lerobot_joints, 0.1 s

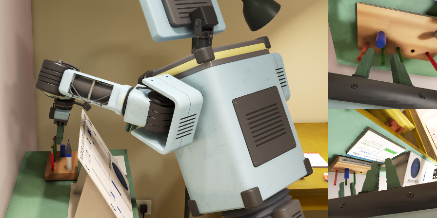R joints 96 36 -73 103 102 -68 -44, 464 -36 119, -15 62 -77, -97 -24 0, 13. L joints 131 27 -118 83 -83 72 -81, 598 194 101, 10 10 -99, -72 70 0, 34. Torso joints 405. Base. Camera -867 1301 762, 63 -72 -29, -75 -66 3
{"right_j1.pos": 96.5, "right_j2.pos": 36.4, "right_j3.pos": -73.4, "right_j4.pos": 103.3, "right_j5.pos": 101.8, "right_j6.pos": -67.6, "right_j7.pos": -43.8, "right_grip.pos": 12, "left_j1.pos": 130.8, "left_j2.pos": 27.0, "left_j3.pos": -117.6, "left_j4.pos": 82.8, "left_j5.pos": -82.8, "left_j6.pos": 72.2, "left_j7.pos": -81.3, "left_grip.pos": 31, "t1.pos": 405.0, "forward.pos": 0.0, "left.pos": 0.0, "turn_left.pos": 0.0}

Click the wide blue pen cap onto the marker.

{"right_j1.pos": 96.5, "right_j2.pos": 36.4, "right_j3.pos": -73.4, "right_j4.pos": 103.3, "right_j5.pos": 101.8, "right_j6.pos": -67.6, "right_j7.pos": -43.9, "right_grip.pos": 12, "left_j1.pos": 128.8, "left_j2.pos": 26.7, "left_j3.pos": -114.3, "left_j4.pos": 78.6, "left_j5.pos": -76.9, "left_j6.pos": 74.2, "left_j7.pos": -88.6, "left_grip.pos": 31, "t1.pos": 404.9, "forward.pos": -0.1, "left.pos": 0.0, "turn_left.pos": 0.0}
